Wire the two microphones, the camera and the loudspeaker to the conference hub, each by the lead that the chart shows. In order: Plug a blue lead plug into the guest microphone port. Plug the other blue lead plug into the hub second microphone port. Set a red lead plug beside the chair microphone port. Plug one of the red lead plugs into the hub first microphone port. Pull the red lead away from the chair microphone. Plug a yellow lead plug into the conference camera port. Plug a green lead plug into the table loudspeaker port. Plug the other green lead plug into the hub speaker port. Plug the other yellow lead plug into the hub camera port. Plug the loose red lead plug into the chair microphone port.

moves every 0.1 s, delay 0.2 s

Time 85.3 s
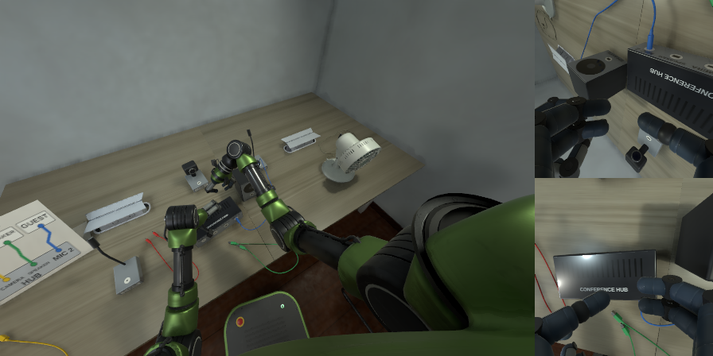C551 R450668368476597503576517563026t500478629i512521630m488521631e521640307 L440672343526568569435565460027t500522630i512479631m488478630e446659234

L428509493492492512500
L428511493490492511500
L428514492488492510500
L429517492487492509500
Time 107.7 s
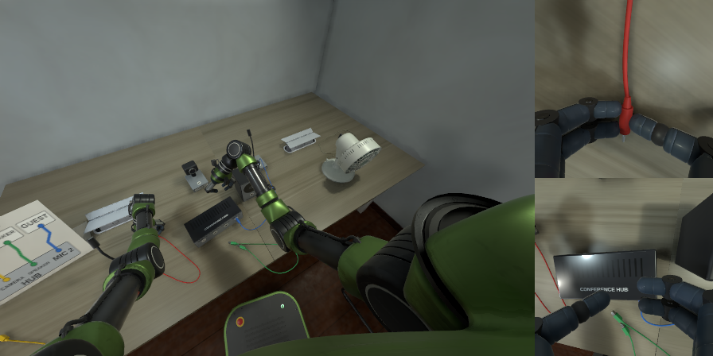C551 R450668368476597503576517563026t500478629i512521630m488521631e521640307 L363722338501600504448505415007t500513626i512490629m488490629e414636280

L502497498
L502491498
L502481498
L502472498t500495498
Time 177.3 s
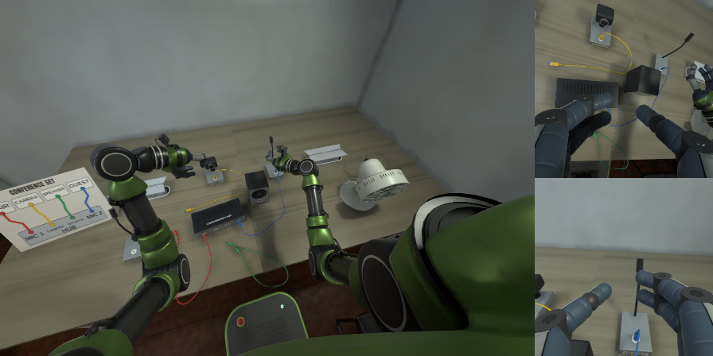C551 R512654418470524592594488533026t500478646i512521647m488521647e550655287 L442613353514585550589467531026t500522646i512479646m488479647e431645276

B496474501
B497482501
B499491500
hold
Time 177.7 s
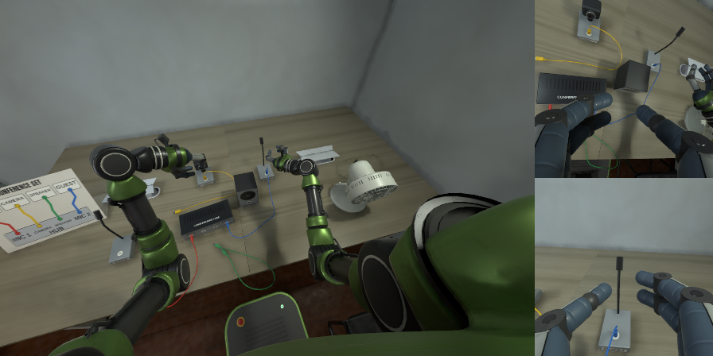C551 R512654418470524592594488533026t500478646i512521647m488521647e549655287 L442613353514585550589467532026t500522646i512479646m488479647e430645275

hold
hold
hold
hold
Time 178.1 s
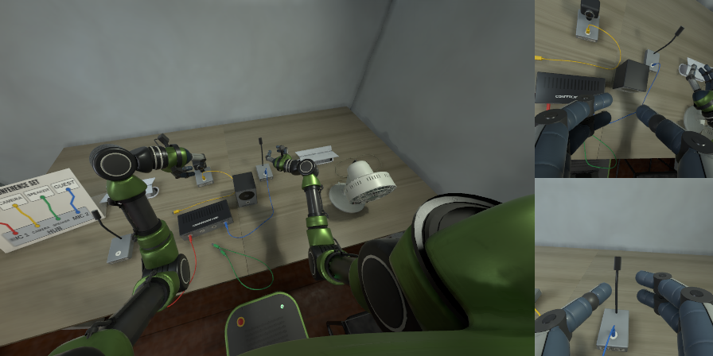C551 R513654418471524592594488533026t500478646i512521647m488521647e551655287 L443614353515585550589466532026t500522646i512479646m488479647e432645276

R498502495502498497500 L500500498
R492505491504496492500 L497501498500499500500
R483510484507491485500 L493503497499498499500
R476512478510487478500 L490505496499498499500
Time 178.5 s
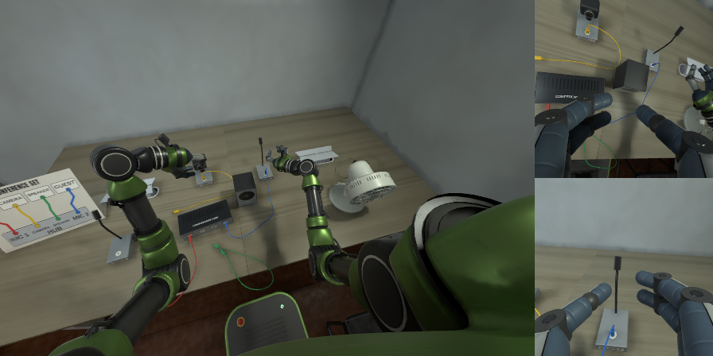C551 R511655417469524592592484535026t500478646i512521647m488521647e550655286 L442614353514585550589467532026t500522646i512479646m488479647e431645275

R469516471513482472500 L487507495499498499500
R464517466515478468500 L486508495499497499500
R460515464517475466500 L485508494498497498500
R458514463517472467500 L485508494498497498500
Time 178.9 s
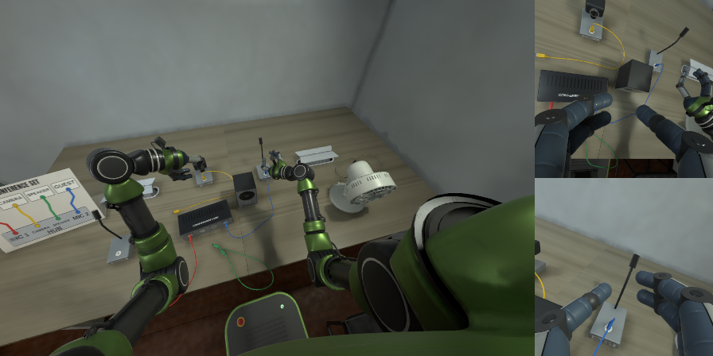C551 R501660408459521588574451546026t500478646i512521647m488521647e549656282 L438616352514586549587466535026t500522646i512479646m488479647e430646273

R458512463517470468500 L485508494498497499500
R458511463517469469500 L486508495499496499500
R458510463516467470500 L486508495498496499500
R458511463515466471500 L486509494498496498500
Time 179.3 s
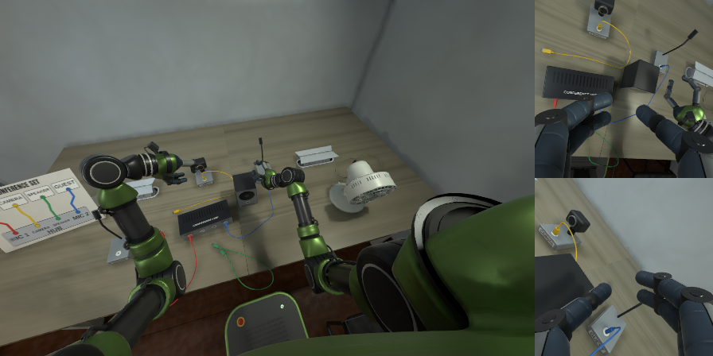C551 R486665394438525575528418550026t500478646i512521647m488521647e547657280 L433619350514587548585465539026t500522646i512479646m488479647e429647270

R459512463514465472500 L485509494498497498500
R460514462513464473500 L485509494499497498500
R461516461512463473500 L485508494499497498500
R462517461511463473500 L486508494498496498500
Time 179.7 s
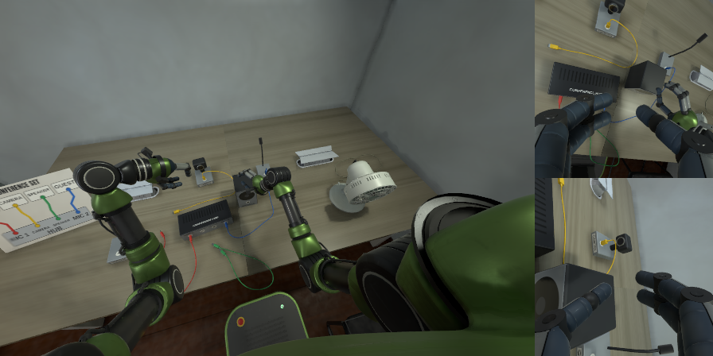C551 R470670381422538550478409535026t500478646i512521647m488522647e542656282 L427623349514587547583464543026t500522646i512479646m488479647e427649267

R463519461510462473500 L486509494498496498500
R464520461508462473500 L486509494498496498500
R465523460507462473500 L485509494498496498500
R466525459506463472500 L485509494498496498500
